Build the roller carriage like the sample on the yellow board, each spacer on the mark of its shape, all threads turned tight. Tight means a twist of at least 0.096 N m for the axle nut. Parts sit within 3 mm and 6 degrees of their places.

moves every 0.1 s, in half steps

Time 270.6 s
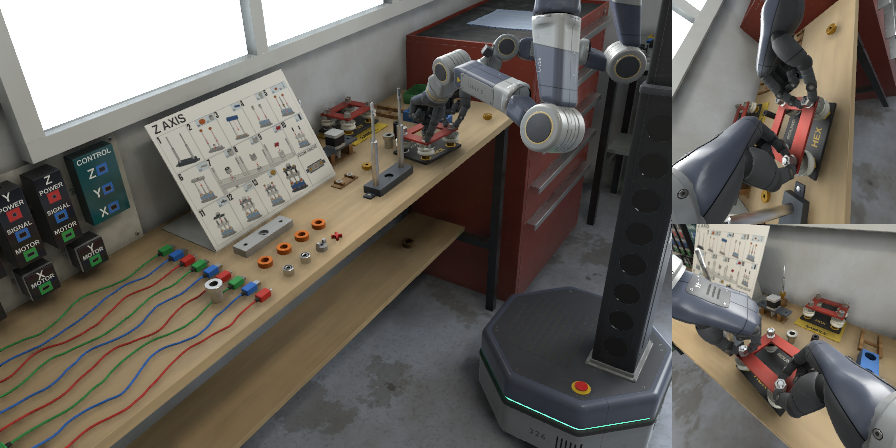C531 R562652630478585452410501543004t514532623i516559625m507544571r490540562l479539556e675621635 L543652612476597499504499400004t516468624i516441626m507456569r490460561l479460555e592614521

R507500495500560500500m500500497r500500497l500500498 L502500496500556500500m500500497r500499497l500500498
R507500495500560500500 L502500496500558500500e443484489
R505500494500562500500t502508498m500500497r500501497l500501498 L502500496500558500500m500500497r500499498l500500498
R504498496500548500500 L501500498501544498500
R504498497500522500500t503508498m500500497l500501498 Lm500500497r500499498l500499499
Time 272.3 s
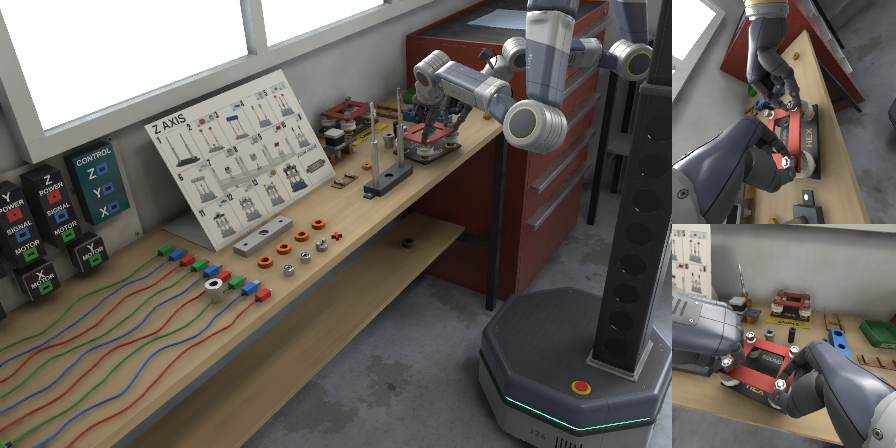C531 R563652630466585460426501567007t515530624i516560625m507545563r490543556l478542550e678621636 L543652612477597505478500403007t514470625i516441626m507455563r490458556l478459551e584612520

R497500505500440500500 L501500503500446500500t501502500i499496500
R496500503502436501500 L501500503500444500500t501503500i499495500
R495498502501434503500 L501500503500442500500
R496498500499430502500 L499500502500440500500i500496500
R494500499500420500500 L499500502499430502500t500499499
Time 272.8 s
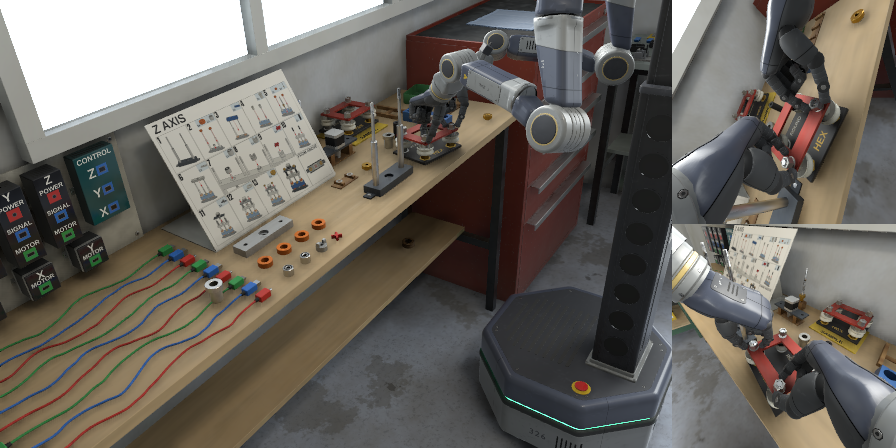C531 R562652630495585447400501510010t514529624i516562625m507545563r490543556l478542550e667622635 L543652612478597492533500406013t515473625i515436625m507455563r490458556l478459551e596616524

R494498499500422500500t500501499 L499500502499432502500i499497500
R498494499499454502500t500502500i500501500m500500501 L499498502500460500500t500499500
Rt501501500i500502500m500501503r500499502l500499501 L501498498500486500500
R504500497502498501500 L504498497499498502500i500500501
Rm500500502l500499501 Li500501500m500501503r500501502l500501502
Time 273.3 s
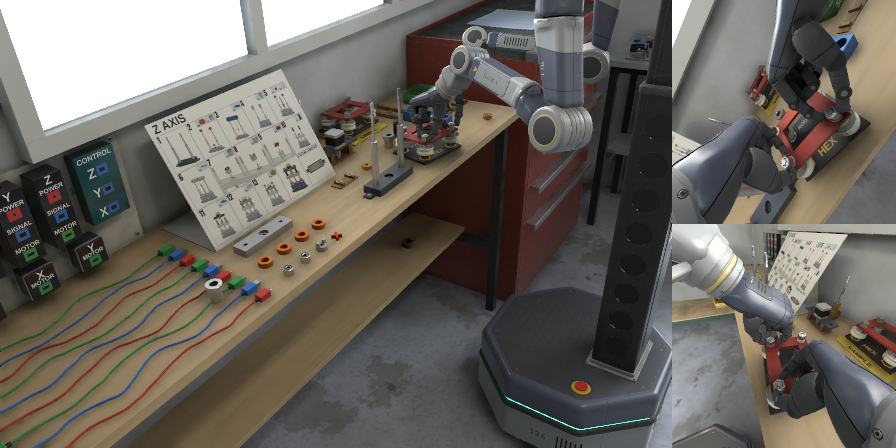C531 R562652630510585448402500480010t515530624i516563625m507546565r490542557l478541551e653621637 L543652613480597487556500417013t515472625i515434626m507455563r490458556l478459551e599618528

Rm500500502r500500502l500500501 Lm500503504r500501503l500501503
R502500501t500499500i499501500m500498504r500497504l501499505 Lt500499500m499501508r500502507l501503504
Rm499499504r500498506l501499504 Ll501501505
R502500501 L501500498m500500504r500500504
R503502499m500499504r500501503l500500502 Lm500501503r500500502l501500503
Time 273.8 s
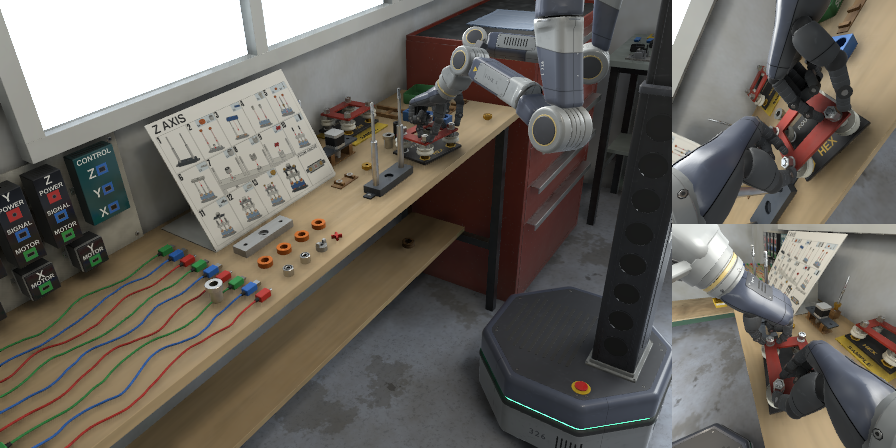C531 R562652630510585448402500481010t515529624i515565625m506544570r490540563l479540556e653621637 L543652613480597486556500417011t515471625i515434625m506457571r490460563l478461557e599618528

Rm500499504r500500502 Lm500500502r500500502l500500502
R503500499r500500502l500500502 Lm500500502r500500502
Rm500500502r500500502l500500502 Li500501500m500499502r500500502l500500502
Ri500498500l501499502 Lt500498500i500502500
R501498498500498500500t501504500i501495500 L500498500500498500500t500494500i501505500
R499498497500496500500 L498498499500496500500i501506500
